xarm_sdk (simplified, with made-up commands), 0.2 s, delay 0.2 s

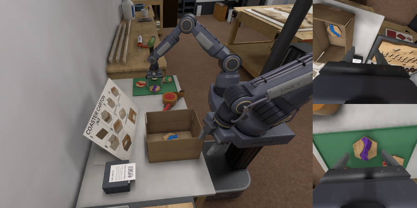R 510 -393 875, 0 0 -100, 100 2 0, 100. L 356 304 1074, 26 4 -97, -16 99 0, 60. Base. Camera 557 619 1591, -4 -74 -68, -100 8 -3
right.set_servo_cartesian([509.5, -392.6, 875.2, -180.0, -0.2, 91.0])
right.set_gripper_position(774)
left.set_servo_cartesian([355.9, 304.2, 1074.0, -179.9, 15.1, -170.6])
left.set_gripper_position(464)
base.move(0.0, 0.0, 0.0)

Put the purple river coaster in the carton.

right.set_servo_cartesian([509.4, -390.3, 840.7, -180.0, -0.2, 91.0])
left.set_servo_cartesian([356.0, 304.2, 1074.0, -179.9, 15.2, -170.6])
base.move(0.1, -0.1, 0.0)
